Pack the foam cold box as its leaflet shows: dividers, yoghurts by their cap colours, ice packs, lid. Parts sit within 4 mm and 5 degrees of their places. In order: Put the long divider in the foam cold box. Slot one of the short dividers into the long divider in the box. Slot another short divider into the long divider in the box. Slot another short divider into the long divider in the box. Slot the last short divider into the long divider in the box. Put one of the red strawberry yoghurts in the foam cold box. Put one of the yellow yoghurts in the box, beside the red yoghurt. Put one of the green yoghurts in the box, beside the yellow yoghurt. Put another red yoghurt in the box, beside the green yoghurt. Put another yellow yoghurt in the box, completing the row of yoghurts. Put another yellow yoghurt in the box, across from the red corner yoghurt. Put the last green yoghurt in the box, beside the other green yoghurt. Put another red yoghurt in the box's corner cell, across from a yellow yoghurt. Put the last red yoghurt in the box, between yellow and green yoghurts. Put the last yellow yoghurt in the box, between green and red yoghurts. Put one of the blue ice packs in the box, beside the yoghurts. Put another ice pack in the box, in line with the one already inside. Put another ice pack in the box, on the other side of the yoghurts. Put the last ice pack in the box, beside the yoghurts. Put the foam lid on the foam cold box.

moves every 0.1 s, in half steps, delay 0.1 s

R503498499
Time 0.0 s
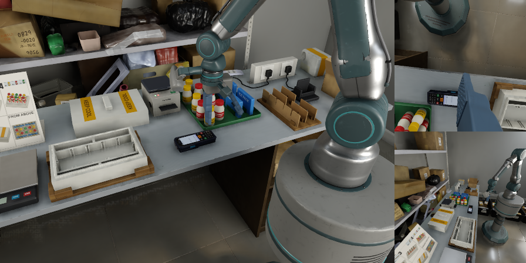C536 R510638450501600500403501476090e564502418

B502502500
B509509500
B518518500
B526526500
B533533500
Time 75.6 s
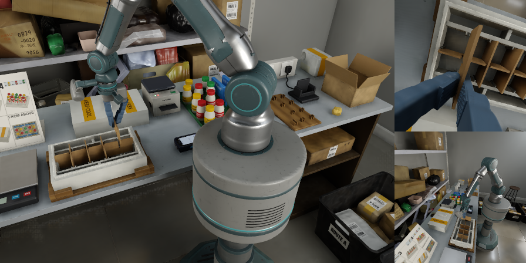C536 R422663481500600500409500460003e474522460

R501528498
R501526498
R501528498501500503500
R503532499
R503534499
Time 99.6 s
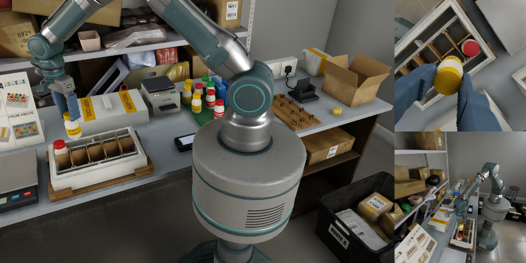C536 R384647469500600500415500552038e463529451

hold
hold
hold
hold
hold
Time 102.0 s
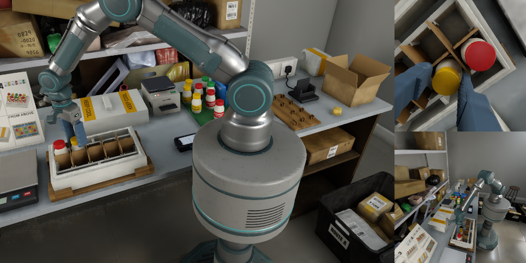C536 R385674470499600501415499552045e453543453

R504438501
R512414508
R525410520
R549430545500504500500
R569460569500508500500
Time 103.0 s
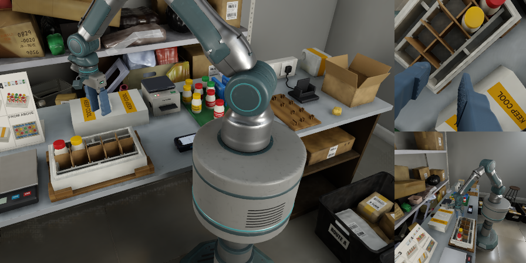C536 R409653494499600500420499561048e475523465

R581498580501512498500
R581498580501512498500
R581496580501512498500
R581496580501512498500
R583498581501512498500
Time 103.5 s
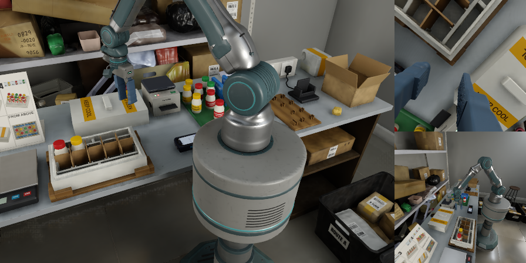C536 R430653516499600500428499569048e486520476

R583498581500514500500
R581498580500514500500
R581498580501514498500
R581498580501514498500
R581496580501512498500
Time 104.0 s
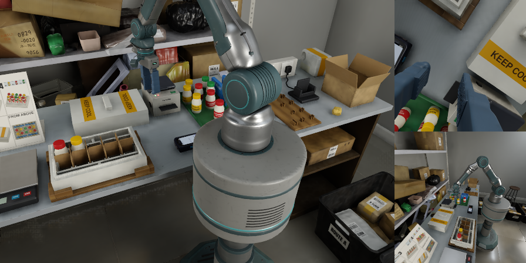C536 R452653538499600499437500578048e496521487

R581496580501512498500
R581498580501512498500
R581498580501514498500
R581498580501514498500
R581496580501512498500
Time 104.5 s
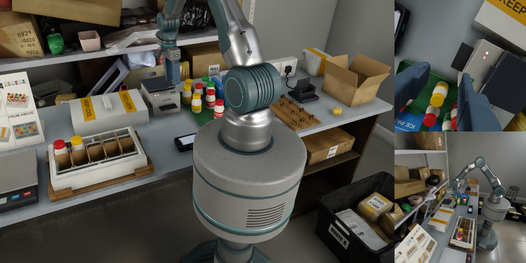C536 R474653560499600499447501585048e507524498

R581496580501510498500
R581496580503510499500
R581498580503510499500
R581500580501510498500
R580508578501510498500
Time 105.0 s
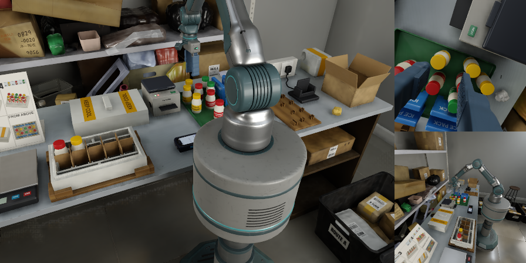C536 R495653582499600499456501590048e517532510

R578518577501508498500
R572536571
R562552562
R541562540
R519560518
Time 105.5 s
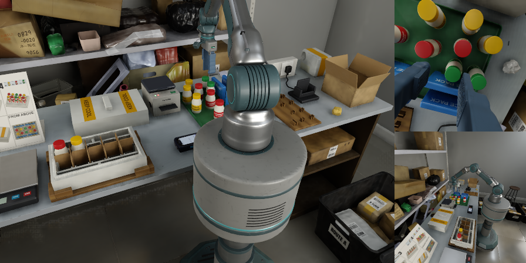C536 R514663601500600498460502591048e526548522

R505536503
hold
hold
hold
R498498499
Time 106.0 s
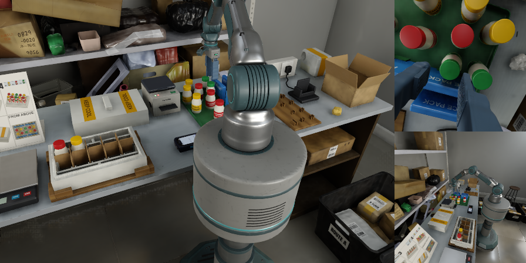C536 R516669603500600499460501591048e526551524

R497498498
R497498498
R497496498
hold
hold
hold
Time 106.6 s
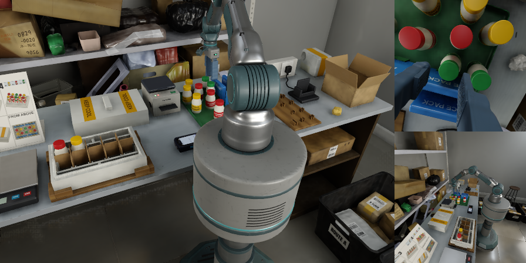C536 R515669603500600499460501591048e525551524

R501510498
R501526498
R499538497
R499540497
R499536497
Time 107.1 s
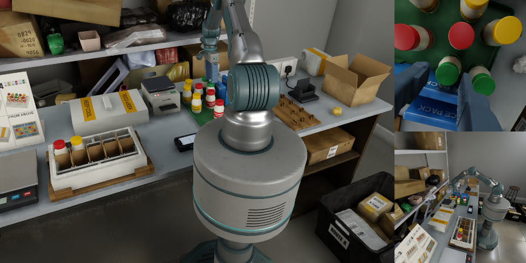C536 R515677603500600499460501591048e525556526

R499528497501502498485
R501514496
R503502492
hold
hold
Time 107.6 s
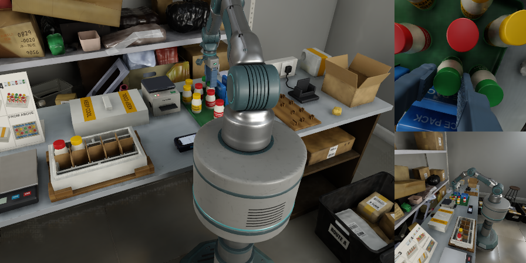C536 R516681602501600499461501592038e525558527

R498498499500500500492
hold
hold
hold
R499476497
R499450497
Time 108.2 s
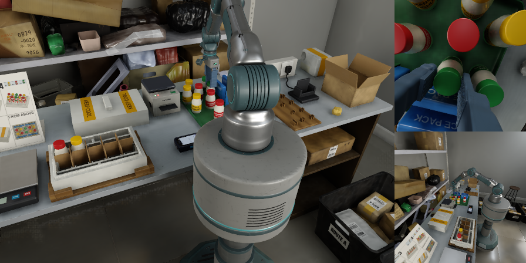C536 R516681602501600499461501592038e525557526

R499418497
R499400494
R495390489500498500500
R485394480500496500500
R465408462500494500500
